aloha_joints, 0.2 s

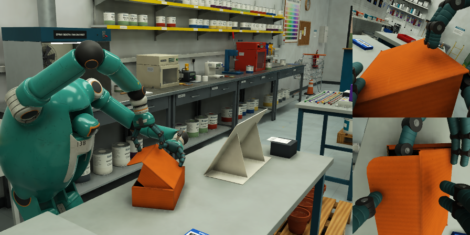R joints 136 33 -112 106 107 -52 85, 425 31 985, 23 4 -97, 97 10 23, 77, tips 0 -48 145, 12 46 147, -12 45 147. L joints 40 43 -28 83 136 -63 23, 482 78 937, 0 -100 -5, -94 -2 34, 125, tips 0 70 146, 12 -72 147, -12 -71 146. Torso joints 468. Base. Camera 924 -1290 1438, -27 93 -23, 96 28 1
[0.702, 0.750, -0.490, 1.451, 2.374, -1.104, 0.399, 0.99, 0.000, 0.070, 0.146, 0.012, -0.072, 0.147, -0.012, -0.071, 0.146, 2.378, 0.574, -1.957, 1.858, 1.863, -0.903, 1.482, 0.61, 0.000, -0.048, 0.145, 0.012, 0.046, 0.147, -0.012, 0.045, 0.147, 0.468, 0.000, 0.000, 0.000]

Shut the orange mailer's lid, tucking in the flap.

[0.713, 0.746, -0.495, 1.432, 2.382, -1.113, 0.415, 1.00, 0.000, 0.075, 0.144, 0.012, -0.071, 0.146, -0.012, -0.072, 0.146, 2.359, 0.552, -1.982, 1.847, 1.820, -0.875, 1.506, 0.65, 0.000, -0.054, 0.146, 0.012, 0.046, 0.147, -0.012, 0.046, 0.147, 0.468, 0.000, 0.000, 0.000]
